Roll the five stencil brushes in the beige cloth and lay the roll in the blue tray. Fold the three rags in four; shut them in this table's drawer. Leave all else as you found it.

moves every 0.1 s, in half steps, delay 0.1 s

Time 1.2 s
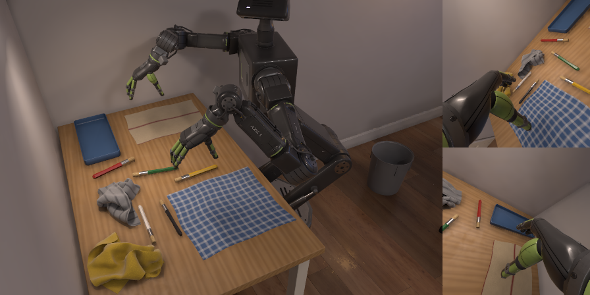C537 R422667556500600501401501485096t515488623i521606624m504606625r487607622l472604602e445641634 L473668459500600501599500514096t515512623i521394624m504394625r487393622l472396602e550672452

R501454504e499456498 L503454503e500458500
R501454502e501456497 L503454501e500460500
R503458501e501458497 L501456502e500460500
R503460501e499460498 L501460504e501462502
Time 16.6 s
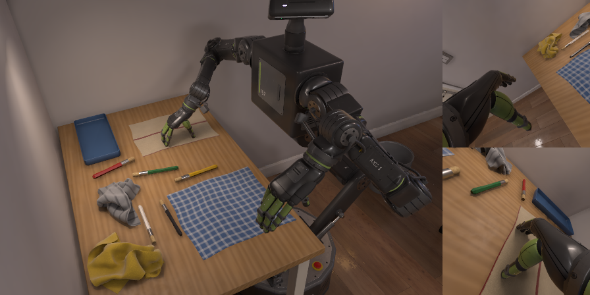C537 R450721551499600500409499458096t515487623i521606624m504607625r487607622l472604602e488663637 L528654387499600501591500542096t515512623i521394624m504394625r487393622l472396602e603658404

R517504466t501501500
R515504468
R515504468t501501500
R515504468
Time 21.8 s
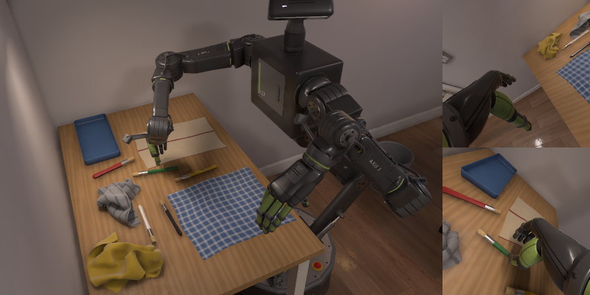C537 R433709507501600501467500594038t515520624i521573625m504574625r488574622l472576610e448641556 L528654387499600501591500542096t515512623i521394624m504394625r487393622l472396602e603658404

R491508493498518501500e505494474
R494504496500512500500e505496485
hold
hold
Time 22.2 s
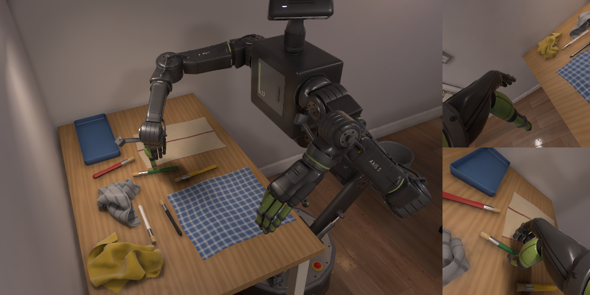C537 R431711505501600501478500598038t515520624i521573625m504574625r488574622l472576610e449639551 L528654387500600501591500542096t515512623i521394624m504394625r487393622l472396602e603658404

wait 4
R501498504
hold
hold
hold
R501500502
R501506502
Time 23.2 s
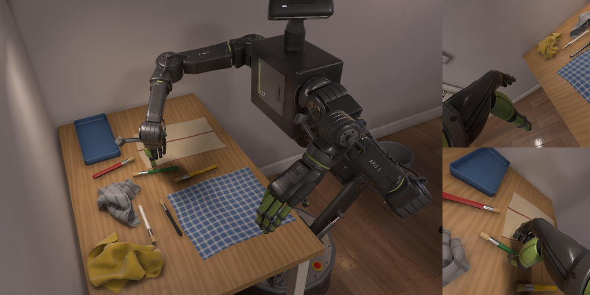C537 R431711505501600501478500598038t515520624i521573625m504574625r488574622l472576610e449639551 L528654387499600501591500542096t515512623i521394624m504394625r487393622l472396602e603658404

R501510504498500501500
R501510504
R501510504
R501510502
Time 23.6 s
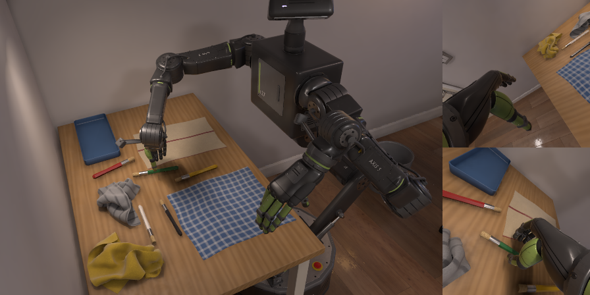C537 R431713505501600500478500598038t515520624i521573625m504574625r488574622l472576610e449640551 L528654387499600501591500542096t515512623i521394624m504394625r487393622l472396602e603658404

R501510502
R501510502501500502500
R501510504
R500510504
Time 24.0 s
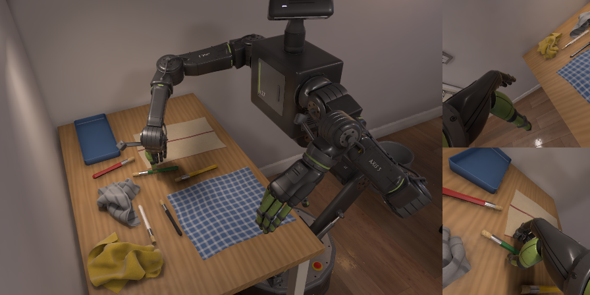C537 R431716505500600500478500598038t515520624i521573625m504574625r488574622l472576610e449642550 L528654387499600501591500542096t515512623i521394624m504394625r487393622l472396602e603658404

R500510504
R501510502
R501510502498500501500
R501510502
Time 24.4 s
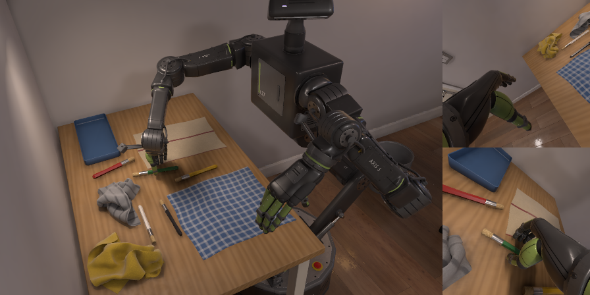C537 R431718505500600500478500598038t515520624i521573625m504574625r488574622l472576610e449643550 L528654387499600501591500542096t515512623i521394624m504394625r487393622l472396602e603658404

R501510504
R501508502
R501504502
R501502502
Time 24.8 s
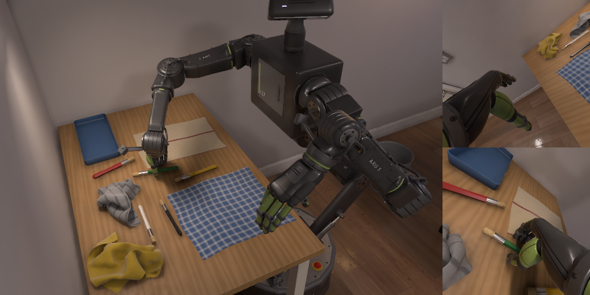C537 R431720506500600500478500598038t515520624i521573625m504574625r488574622l472576610e449644550 L528654387499600501591500542096t515512623i521394624m504394625r487393622l472396602e603658404

hold
hold
Rt500505500i500496500m500496500r500495500l500496500
hold
Ri500496500m500496500r500495500l500496500
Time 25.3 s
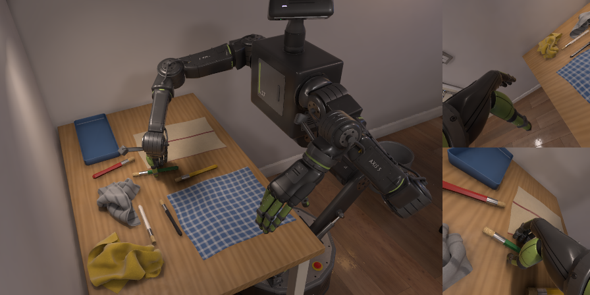C537 R431721506500600500478500598032t515523624i521571625m504571625r488571622l472573610e449645550 L528654387499600501591500542096t515512623i521394624m504394625r487393622l472396602e603658404

Rt500504500i500496500m500496500r500495500l500496500
Rt500503500i500496500m500496500r500495500l500495500
Rt500503500i500496500m500496500r500495500l500495500
Rt500504500i500495500m500496500r500495500l500494500
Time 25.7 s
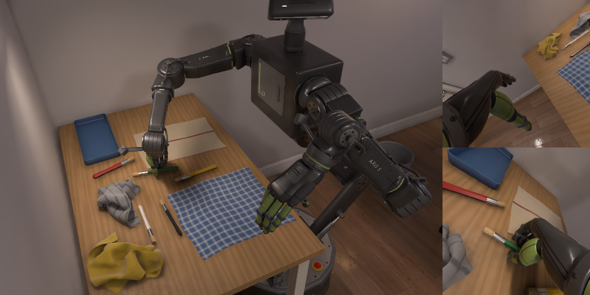C537 R431721506500600500478500598024t515527624i521567625m504566625r488565622l472567610e450645550 L528654387499600501591500542096t515512623i521394624m504394625r487393622l472396602e603658404

Ri500496500m500496500r500495500l500494500
Rt500504500i500495500m500496500r500495500l500494500
Rt500504500i500495500m500496500r500494500l500494500
Ri500495500m500496500r500494500l500494500
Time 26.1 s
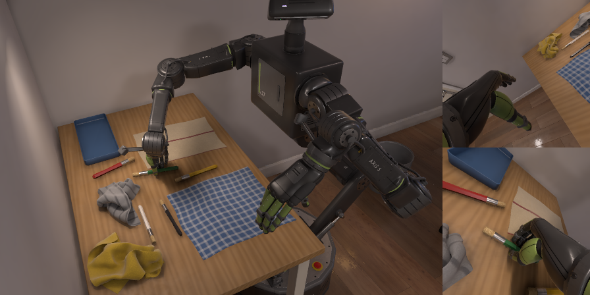C537 R431721506500600500478500598017t516531624i521563625m504562625r488560622l472561610e449645550 L528654387499600501591500542096t515512623i521394624m504394625r487393622l472396602e603658404

Rt499504500i500495500m500496500r500494500l500494500
Rt499500500i500494500m500496500r500499499l501495500
Ri500499500m500496500
Rm500495500
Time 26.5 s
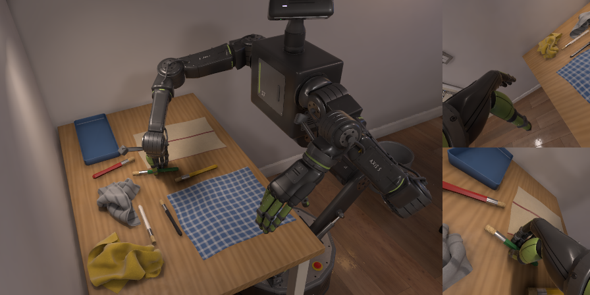C537 R431720506500600500478500598012t515531625i521559626m504558625r487555622l472554610e449644550 L528654387499600501591500542096t515512623i521394624m504394625r487393622l472396602e603658404

Rt500505499i500496499m500500499
Rt501512497i500492498m500499499
Rt502519494i499489496m500498498r500499500
Rt502519494i499488496m500495498
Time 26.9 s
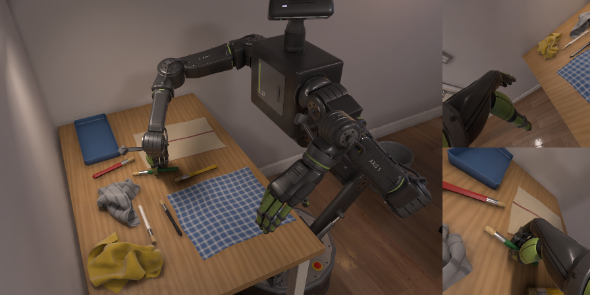C537 R431720506500600500478500598011t515532625i521558626m504558625r487556621l473553610e449644550 L528654387499600501591500542096t515512623i521394624m504394625r487393622l472396602e603658404

R501494502
R502468506500496500500r500498499
R503442507500492500500e493448509
R504448511500488500500e494442511
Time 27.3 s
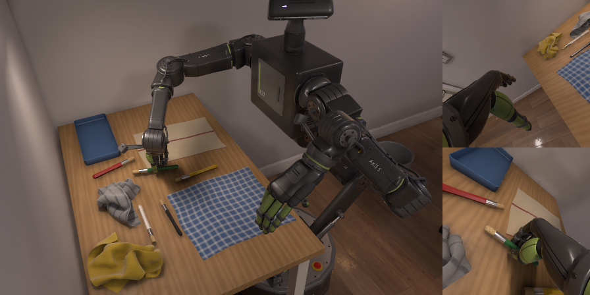C537 R431715506500600500475500597009t515533624i521558626m504557625r487555621l473553610e449639551 L528654387500600501591500542096t515512623i521394624m504394625r487393622l472396602e603658404

R503470514500486500500e495458510
R502484516500482500500e498462511
R501484519500478500500
R504488522499476498500
